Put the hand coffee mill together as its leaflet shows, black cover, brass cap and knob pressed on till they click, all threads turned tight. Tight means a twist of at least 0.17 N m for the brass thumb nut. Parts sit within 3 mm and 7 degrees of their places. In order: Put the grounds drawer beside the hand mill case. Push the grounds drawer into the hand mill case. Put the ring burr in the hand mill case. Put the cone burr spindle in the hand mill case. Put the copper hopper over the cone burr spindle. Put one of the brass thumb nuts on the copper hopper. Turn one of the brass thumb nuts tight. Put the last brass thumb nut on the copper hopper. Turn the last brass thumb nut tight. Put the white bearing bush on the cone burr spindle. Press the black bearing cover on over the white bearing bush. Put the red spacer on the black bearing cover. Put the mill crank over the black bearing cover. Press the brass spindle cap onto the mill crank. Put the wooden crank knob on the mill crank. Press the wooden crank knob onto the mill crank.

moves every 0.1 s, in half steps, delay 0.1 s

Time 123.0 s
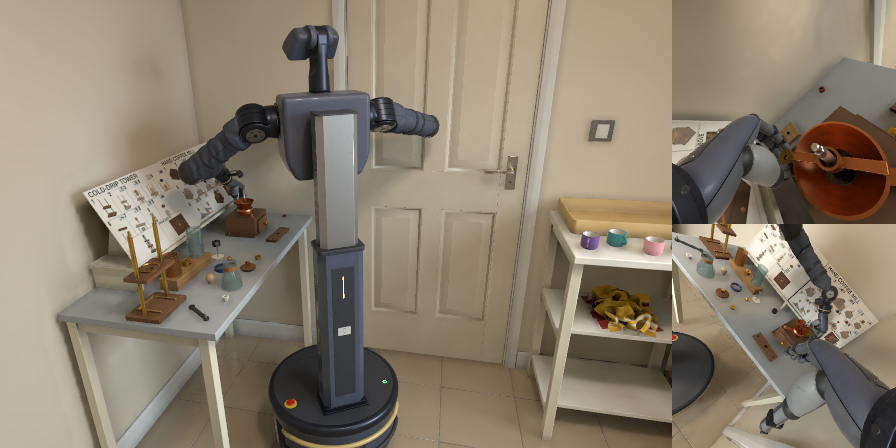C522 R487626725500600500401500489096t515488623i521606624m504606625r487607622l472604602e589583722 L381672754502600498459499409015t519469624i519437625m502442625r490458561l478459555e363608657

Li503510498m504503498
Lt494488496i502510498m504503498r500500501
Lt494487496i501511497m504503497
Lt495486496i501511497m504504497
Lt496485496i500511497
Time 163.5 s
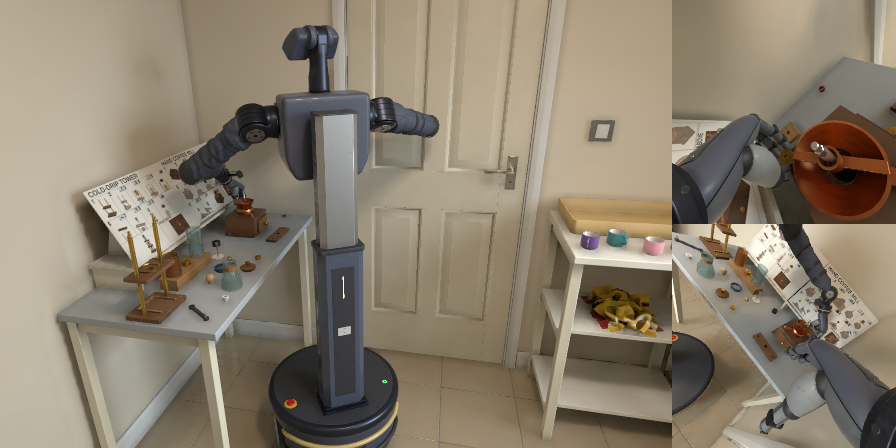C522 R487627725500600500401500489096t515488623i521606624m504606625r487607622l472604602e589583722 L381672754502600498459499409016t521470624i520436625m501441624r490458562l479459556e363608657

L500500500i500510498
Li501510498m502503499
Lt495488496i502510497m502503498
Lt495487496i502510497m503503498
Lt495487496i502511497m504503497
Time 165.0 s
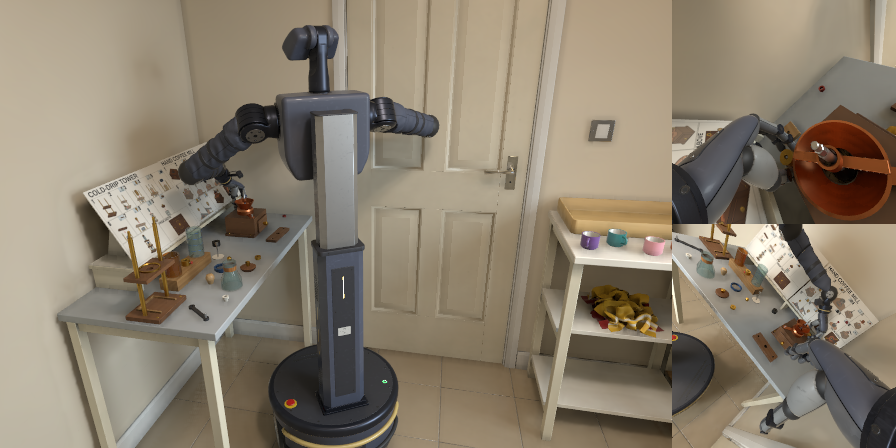C522 R487627725500600500401500489096t515488623i521606624m504606625r487607622l472604602e589583722 L381672755502600498459499409024t511475624i530439626m508432625r490458562l479459556e363608657

Lt508497499i492496499m494506499
Lt503492499i495503499m499507499
Lt498487498i497509499m503508498
Lt497486497i499511499m504509498
Lt494489497i500510498m503504499
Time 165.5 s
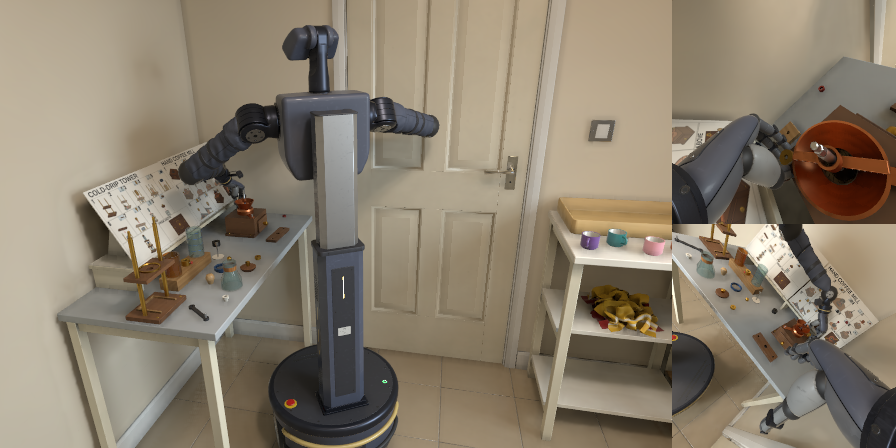C522 R487626725500600500401500489096t515488623i521606624m504606625r487607622l472604602e589583722 L381672754502600498459499409016t520470624i519436626m501442624r490458562l479459556e363608657

hold
Lt494488497i501510497m502503498
Li502510497m503503497
Lt495487496i503511497m504503497
Lt495486496m504503498
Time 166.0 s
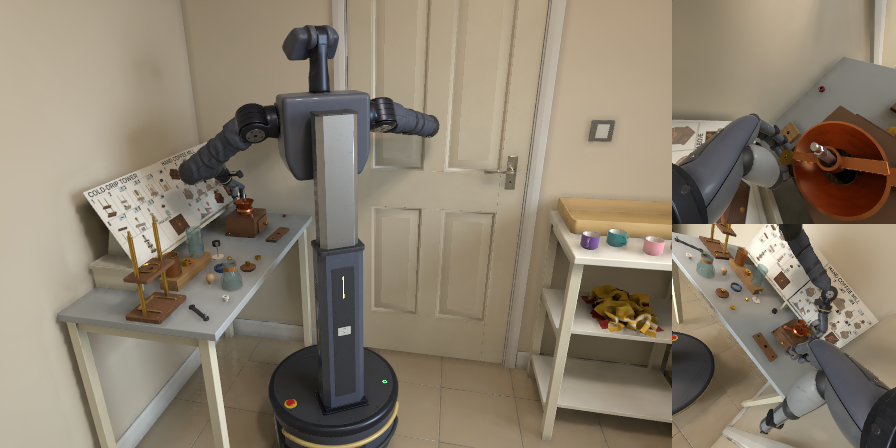C522 R487627725500600500401500489096t515488623i521606624m504606625r487607622l472604602e589583722 L381672754502600498460499409017t516471625i522438626m505439625r490458562l479459556e363608657

Lt496485496i501511498m504504498
Lt497485496i500511498
hold
Lt498501500i503501500m501498500
Lt498504500i505498500m501495500
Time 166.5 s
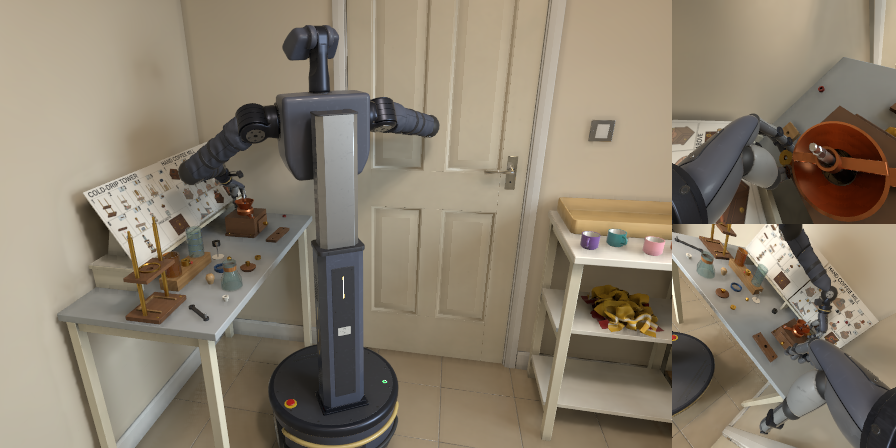C522 R487626725500600500401500489096t515488623i521606624m504606625r487607622l472604602e589583722 L382672754502600498459499409014t508470624i528444626m511436625r490458562l479459556e363608657

Lt499504500i504497500m500496500
Lt504504500i500495500m496498500
Lt509502500i495492500m491502500
Lt513500500i491492500m489505500
Lt511498500i491494500m492506500
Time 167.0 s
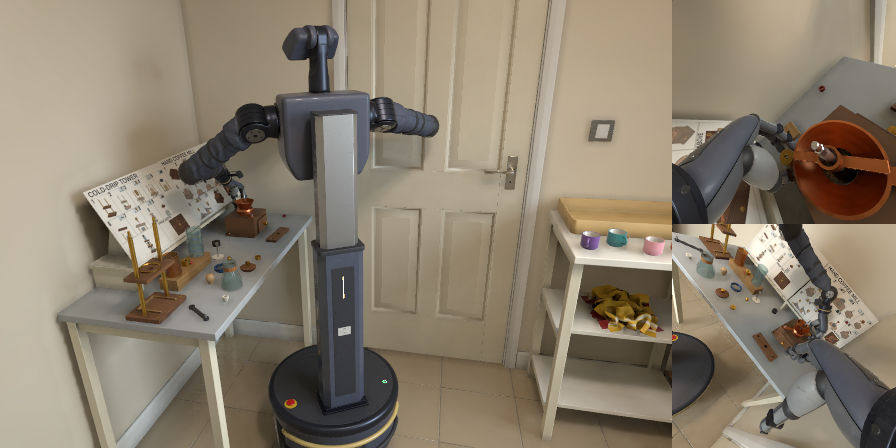C522 R487627725500600500401500489096t515488623i521606624m504606625r487607622l472604602e589583722 L381672754502600498460499409024t514475624i528437626m505433625r490458562l479459556e363608657

Lt505495499i494500499m497506499
Lt500489498i497507499m501508498
Lt497485497i498510498m503509497
Lt494488497i499510498m503506498
Li500509498m503504499
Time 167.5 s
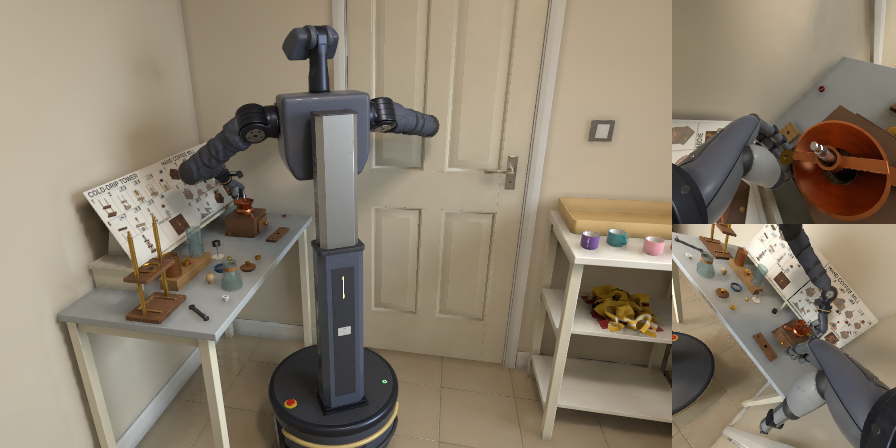C522 R487626725500600500401500489096t515488623i521606624m504606625r487607622l472604602e589583722 L381672754502600498459499409015t520470624i519437625m501442624r490458562l479459556e363608657

Lt494489497i501509498m503503499
Lt495488497i502510498m503503498
Lt495487497i502510498m504503498
Lt495486496i502510497m504504497
Lt495486496i502510497m504504497
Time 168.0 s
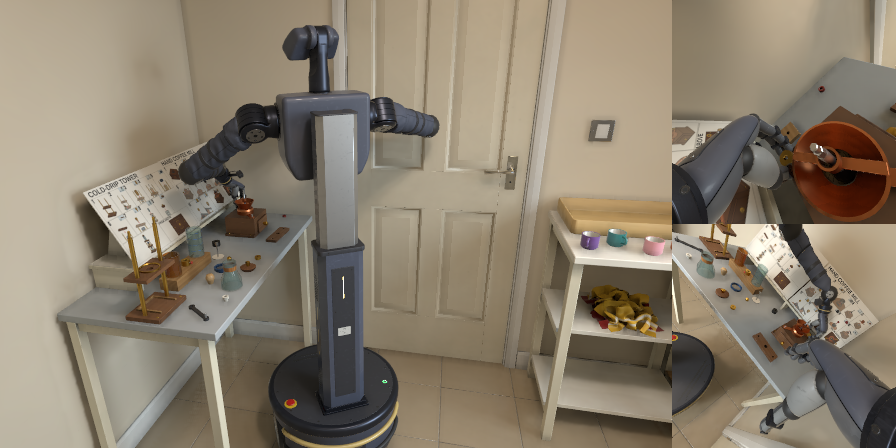C522 R487626725500600500401500489096t515488623i521606624m504606625r487607622l472604602e589583722 L381672755502600498459499409016t515471624i523440626m506438625r490458562l479459556e363608657

Lt497485496i501510497
Lt498485496i500510498m501505498
Lt497500500i502501500m501499500
Lt497503500i504499500m501497500
Lt498504500i504497500m500496500
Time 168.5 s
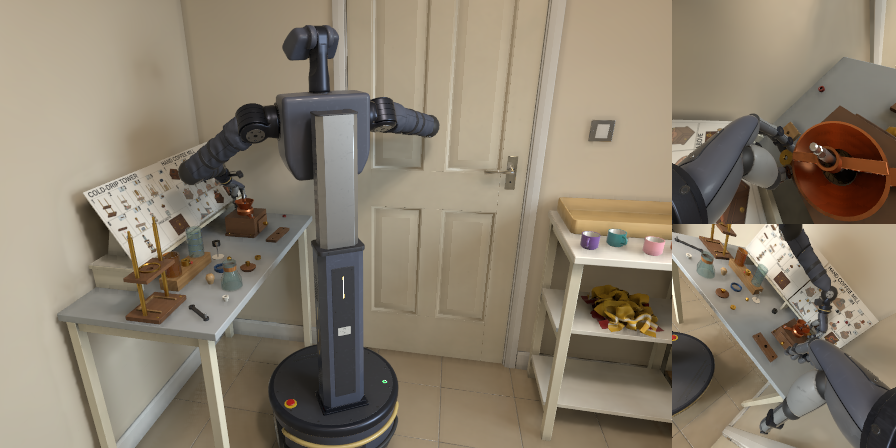C522 R487626725500600500401500489096t515488623i521606624m504606625r487607622l472604602e589583722 L381672754502600498460499409016t509471624i529444625m511435625r490458562l479459556e363608657

Lt501504500i502496500m498497500
Lt507503500i497493500m493500500
Lt512501500i492492500m490504500
Lt512499500i490493500m490506500
Lt507496500i493498500m494506500
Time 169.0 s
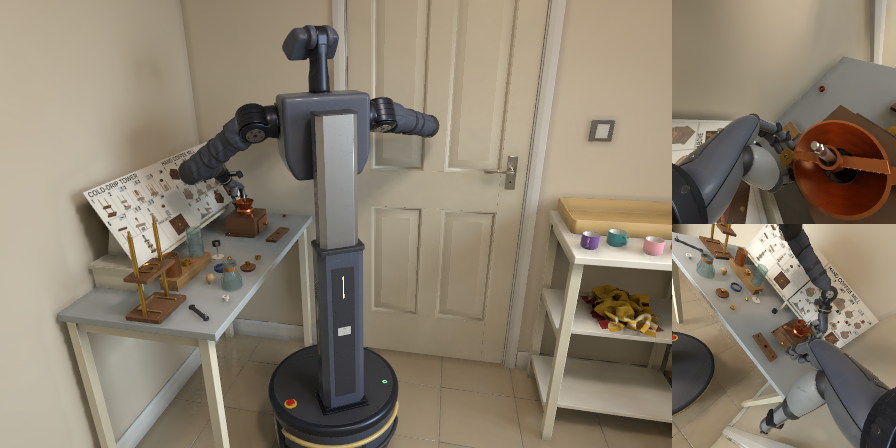C522 R487627725500600500401500489096t515488623i521606624m504606625r487607622l472604602e589583722 L381672754502600498460499409025t516475624i526435625m503434625r490458562l479459556e363608657

Lt502491499i496504500m500507499
Lt498486498i498509499m503509498
Lt497486497i498510498m504508497
Lt494489497i499509498m503504498
Li501509498
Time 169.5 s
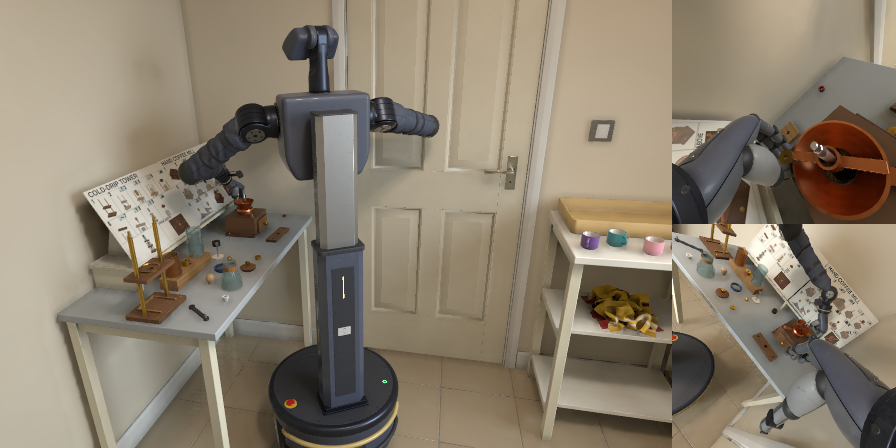C522 R487626725500600500401500489096t515488623i521606624m504606625r487607622l472604602e589583722 L381672754502600498459499409015t520470625i519437626m502442625r490458562l479459556e363608657

Lt494489496i502510497m503503498
Lt494488496i502510497m503503498
Lt494487496i502510497m504504497
Lt495486496i502510498m504504498
Lt495486496i501511498m504504498
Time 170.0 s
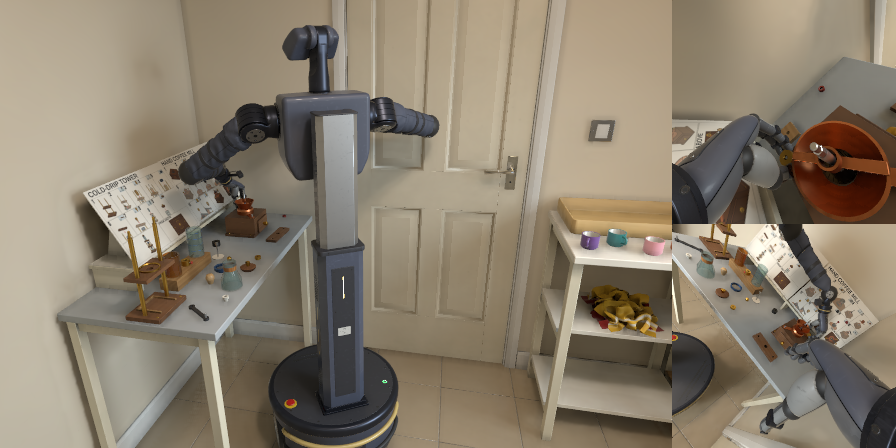C522 R487627725500600500401500489096t515488623i521606624m504606625r487607622l472604602e589583722 L381672754502600498460499409016t515470624i524440625m507438625r490458562l479459556e363608657

Lt496485496
Li499510498
Lt496501500i503501500m501497500
Lt496504500i505498500m501494500
Lt497504500m499495500
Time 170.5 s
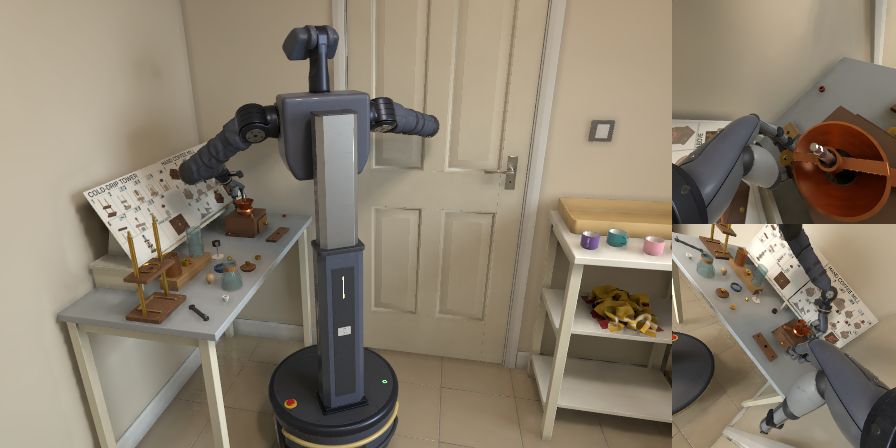C522 R487627725500600500401500489096t515488623i521606624m504606625r487607622l472604602e589583722 L381672754502600498460499408017t510471624i529443626m511435625r490458562l479459556e363608657

Lt503503500i499495500m495498500
Lt510502500i494493500m490503500
Lt513500500i490492500m489506500
Lt510498499m493506499
Lt504493499i495501499m498507499
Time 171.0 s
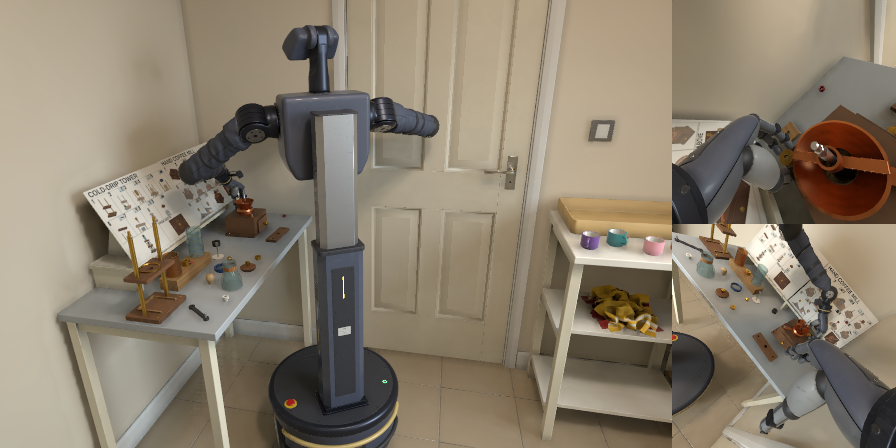C522 R487627725500600500401500489096t515488623i521606624m504606625r487607622l472604602e589583722 L381672754502600498459499409025t519475624i524434626m500436625r490458562l479459556e363608657

Lt499488498i497508498m503508498
Lt497485497i498511498m504509498
Lt494489498i499510498m503505499
Lt494489497i500510498m502503499
L500502500i501510497m503503498
Lt494488496i502510497m503502498
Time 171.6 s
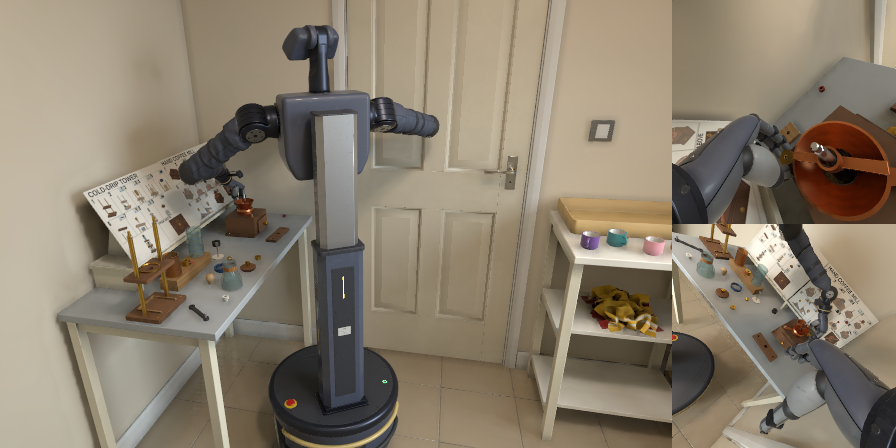C522 R487627725500600500401500489096t515488623i521606624m504606625r487607622l472604602e589583722 L381672755502600498459499409016t519470624i520437626m503442625r490458562l479459556e363608657

Lt494487496i503511497m504502498
Lt493487496i502512497m504502498
Lt493486496i501512497m504502498
Li500512497m503503498
Li499512498m502503499
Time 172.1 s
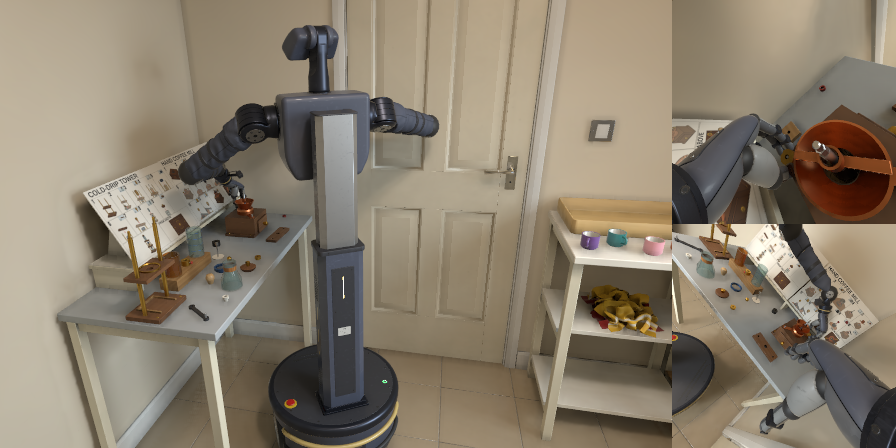C522 R487627725500600500401500489096t515488623i521606624m504606625r487607622l472604602e589583722 L381672755502600498460499408016t515470624i525439626m508440624r490458562l479459556e363608657

Lt499488497i499509498
Lt497496499i501504499m501498500
L504500497498502499500t494503500i503500499m501494500
Lt495504500i503499500m501493501
Lt499504500i501497500m498496500
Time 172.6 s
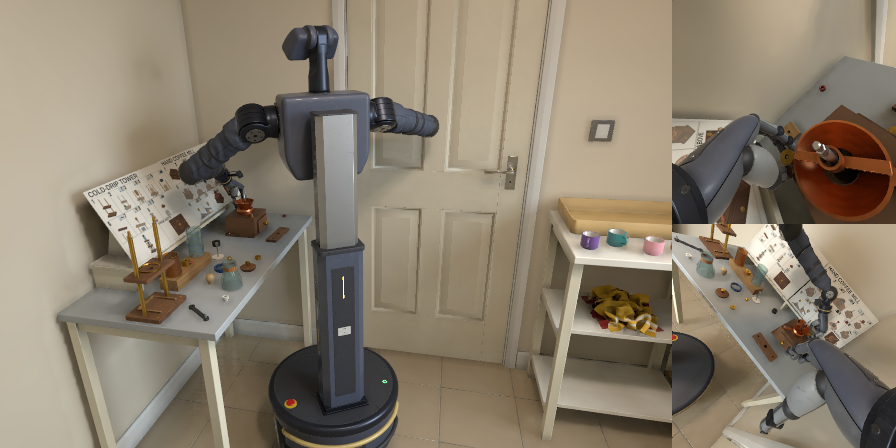C522 R487627725500600500401500489096t515488623i521606624m504606625r487607622l472604602e589583722 L381672755502600498460499409016t510471624i530443626m511435624r490458562l479459556e363608657

Lt504503500i498495500m495500500
Lt507502500i496495500m494502500
Lt501500500i500499500m500499500
Lt499500500i499498500m502499500
Lt502500500i496494499m500498500r500500502l500500502
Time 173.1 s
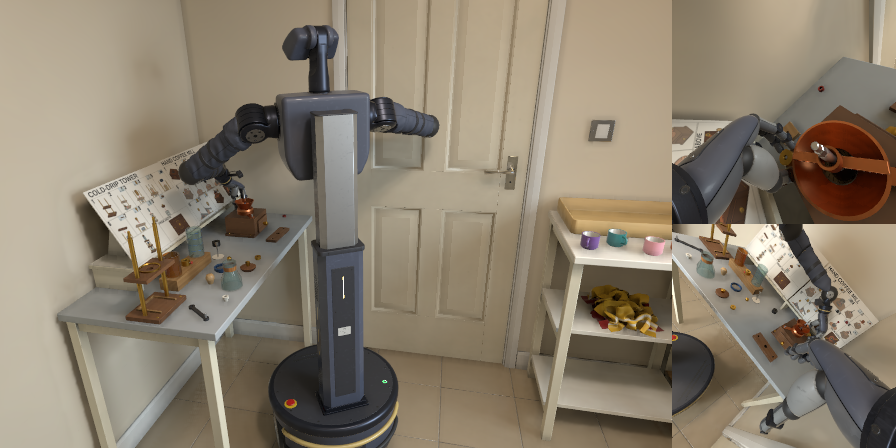C522 R487627725500600500401500489096t515488623i521606624m504606625r487607622l472604602e589583722 L381672754502600498459499409025t513475624i529438626m506433625r490458562l479459556e363608657

Li496494500
Lt503494500i496506500m498504500r500502504l500502503
Li498505500
Li498506500
Lt500501500i499501500m500504501
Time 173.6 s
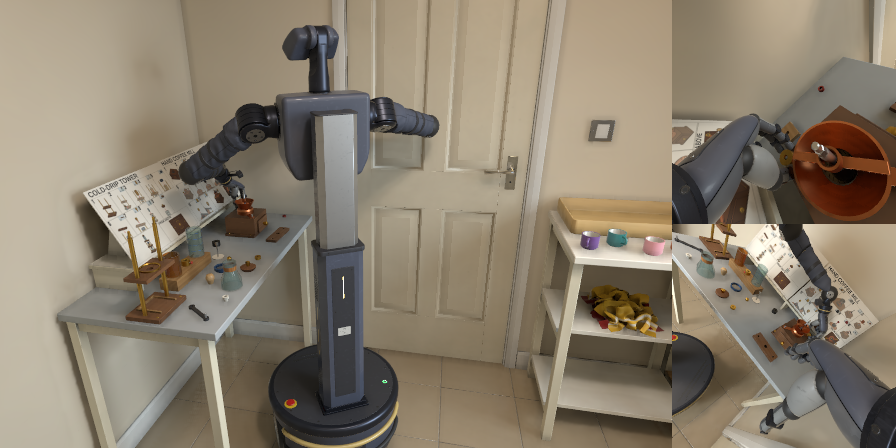C522 R487627725500600500401500489096t515488623i521606624m504606625r487607622l472604602e589583722 L381672755502600498459499409021t515472624i525438626m506434625r490460566l478461559e363608657

Lm500504501
Lm500504500
Lt501497499i500503499m500501499
Lt501492498i499505498m500503498r500500499
Lt501488497i499507498m500505498r500500497l501499497
Lt501488497
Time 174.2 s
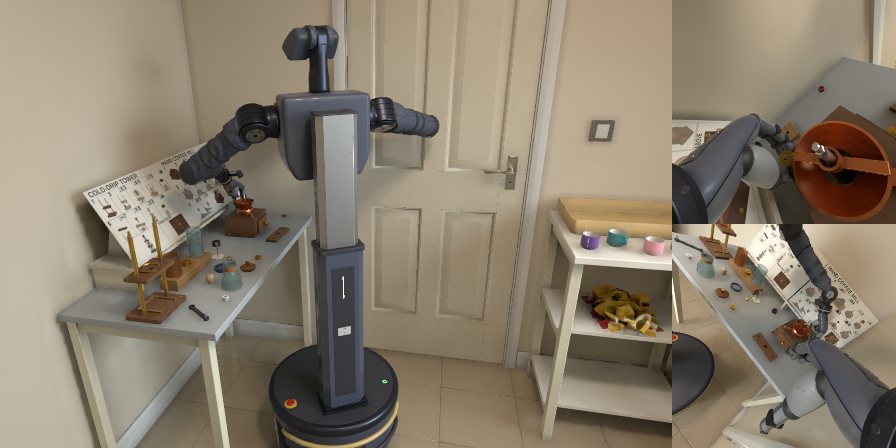C522 R487627725500600500401500489096t515488623i521606624m504606625r487607622l472604602e589583722 L381672755502600498459499409018t515471624i524439625m506438625r490460565l478461559e363608657

Lt501491498r500500497
Lm500504498r500500497l501500498
Ll500500498
Lr500500497l500500498
Lr500499497l500500498
hold
Lr500499498l500499498
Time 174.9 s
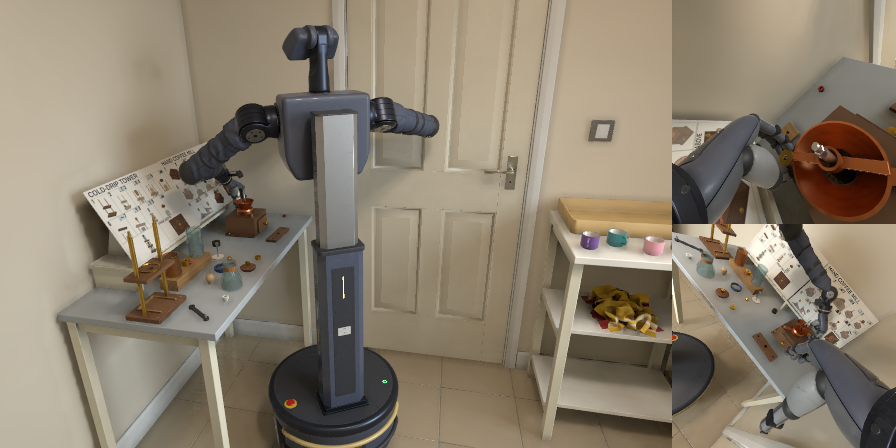C522 R487627725500600500401500489096t515488623i521606624m504606625r487607622l472604602e589583722 L381672755502600498459499409017t514471624i524439626m506438625r490460559l479460554e363608657

hold
hold
Lr500499499l500499499
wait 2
Lt501489497m500505498r500500501l500500501
Lt500501500i502498500m498498500r500501502l500501502
Lt500505500i503496500m497496500r500501503
Lt502505500i501496500m497497500l501501502
Lt504503500i498496500m496500500r500500502
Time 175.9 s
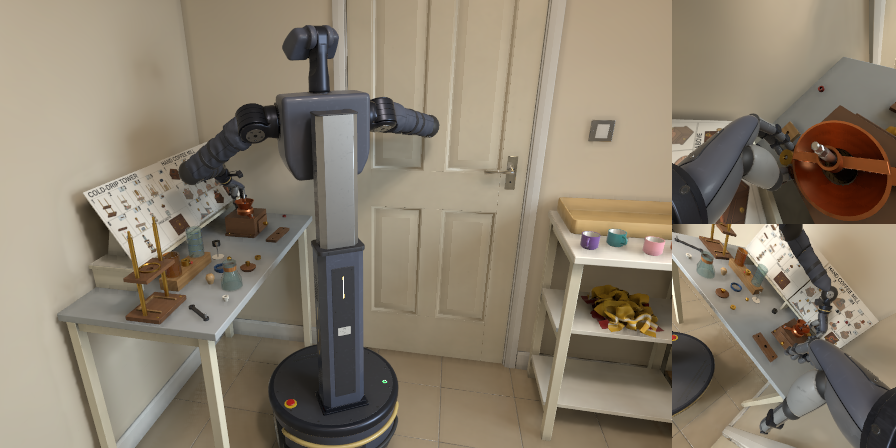C522 R487627725500600500401500489096t515488623i521606624m504606625r487607622l472604602e589583722 L381672754502600498459499409020t514473624i526437626m504437625r490459559l478459553e363608657

Lt506500500i495497500m496503500r500500502l501500502
Lt505499500i495498500
Lt502495500i496501500m499504500
Lt499489498i498507499m502506499r500500501l500500501
Lt498484497i499511498m504509498
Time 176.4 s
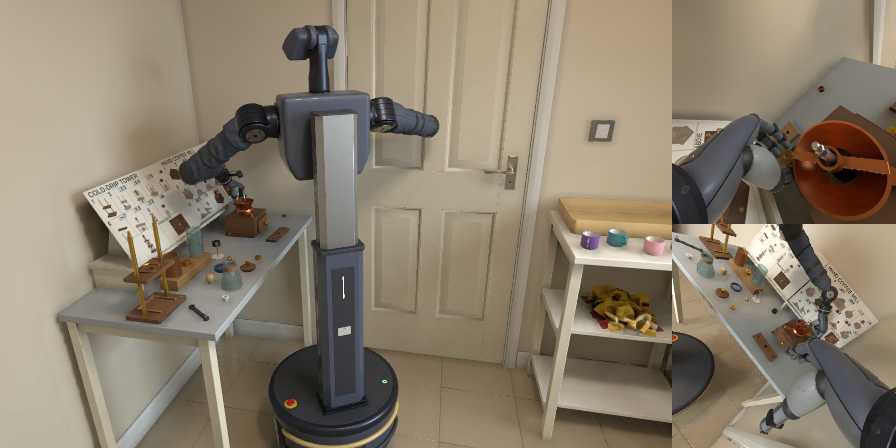C522 R487627725500600500401500489096t515488623i521606624m504606625r487607622l472604602e589583722 L381672754502600498459499409023t521474624i521433626m499439625r490459562l479460555e363608657

Lt495487497i499511498m504506498r500500501
L500500500i500510498
Lt494488497m502504498
Lt494487496i502510497m502504498r500500501
Lt493486496i502510497m503504498
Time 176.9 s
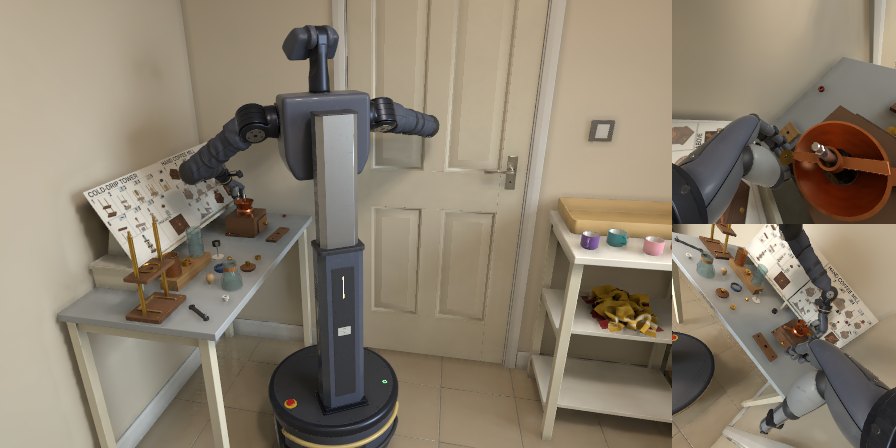C522 R487627725500600500401500489096t515488623i521606624m504606625r487607622l472604602e589583722 L381672755502600498459499409016t519470624i520438626m503441625r490459563l479460556e363608657

Li503511497m504504497l500500501
Lt492485495i502512497m504504497
Lt492484495i501512497m504504497
Lt492483496i499512497m502504498
Lt490499500i502503500m502498500
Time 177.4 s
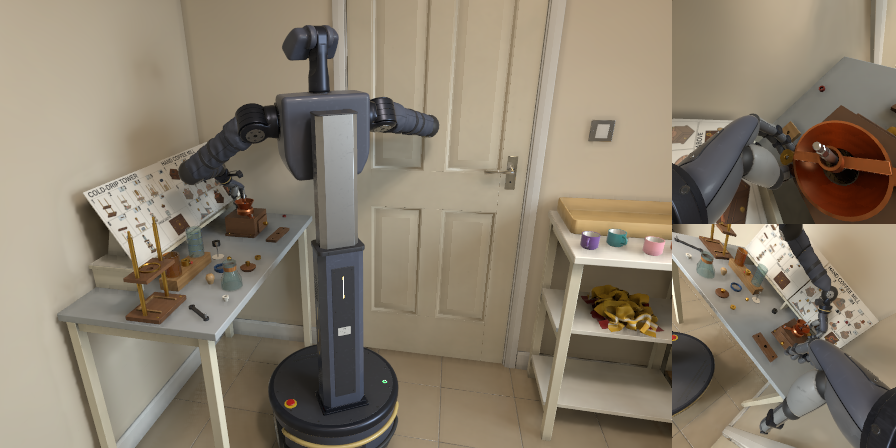C522 R487627725500600500401500489096t515488623i521606624m504606625r487607622l472604602e589583722 L381672755502600498460499408016t518471624i526440626m509439625r490459563l478460557e363608657

Lt490501499i504500500m502496500
Lt491503499i504498500m501495500
Lt498504500i502497500m498497500
Lt505504500i498494500m494500500
Lt511502500i493492500m490504500
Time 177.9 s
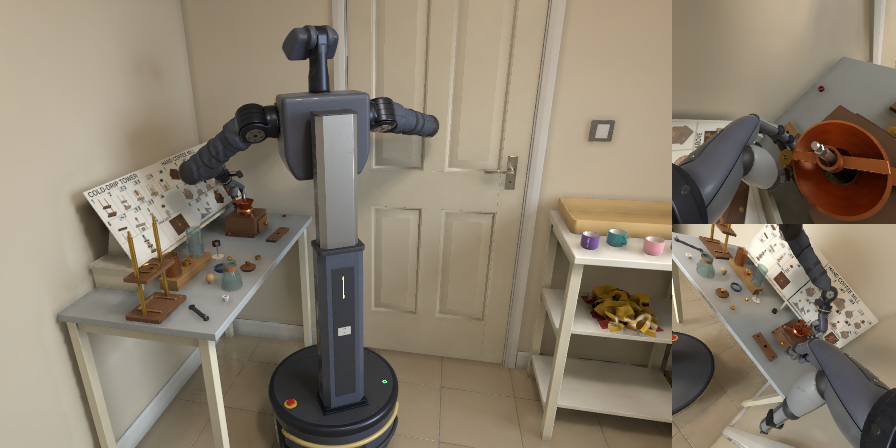C522 R487627725500600500401500489096t515488623i521606624m504606625r487607622l472604602e589583722 L381673754502600498459499409021t507473624i532441626m511432625r490459563l478460557e363608657

Lt513500500i490493500m490506500
Lt509498500i492497500m494506500
Lt503492499i495503499m499507499
Lt499486497i497509498m503509498
Lt498484496i498511498m504509497
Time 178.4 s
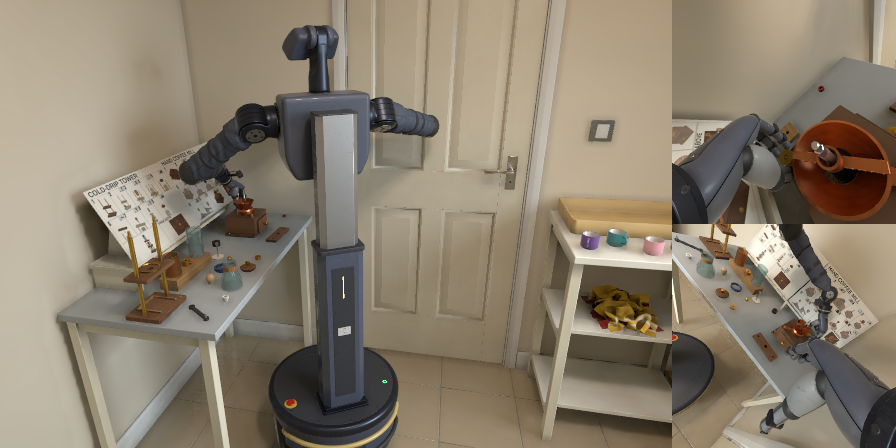C522 R487627725500600500401500489096t515488623i521606624m504606625r487607622l472604602e589583722 L381672754502600498459499409020t520473624i521434626m500440625r490459563l478460557e363608657

Lt495488497i500510498m503505498
hold
Lt494488496i502509497m502504497
Lt494487496i502510497m503504497
Lt493486496i502510498m504504498
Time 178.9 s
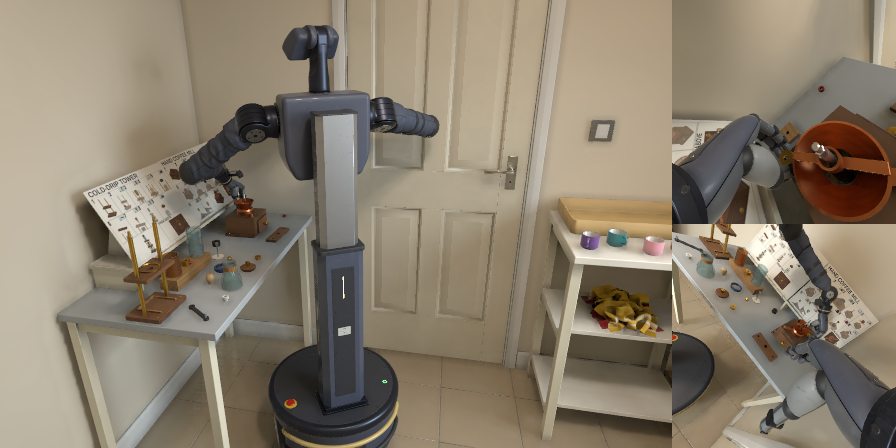C522 R487627725500600500401500489096t515488623i521606624m504606625r487607622l472604602e589583722 L381672755502600498459499409015t519470624i521438625m503441625r490459563l478460557e363608657

Li502511498m504504498
Lt492485496m504504498
Li500511497
Li499511497
Lt494489497i500507498m500504498
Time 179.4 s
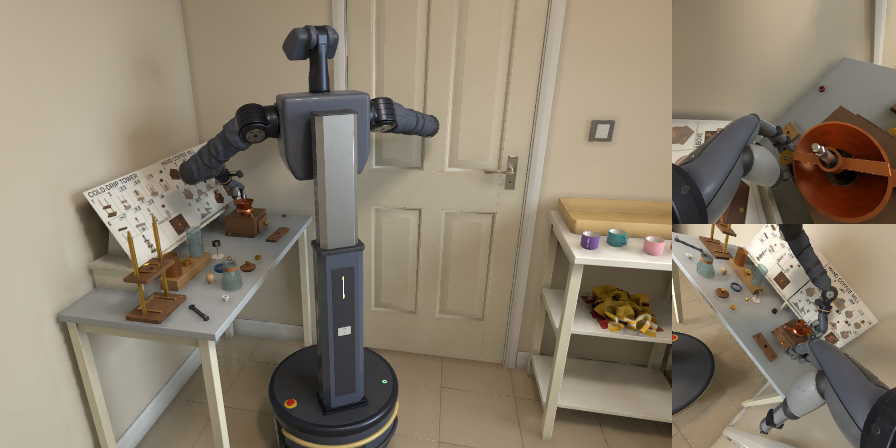C522 R487627725500600500401500489096t515488623i521606624m504606625r487607622l472604602e589583722 L381672755502600498460499408015t518470625i526442626m510438625r490459563l478460557e363608657

Lt492497499i502501499m500499499
Lt489504500i504497500m500495500
Lt490504499
Lt497504499i501496500m498497500
Lt503503500i498496500m496500500
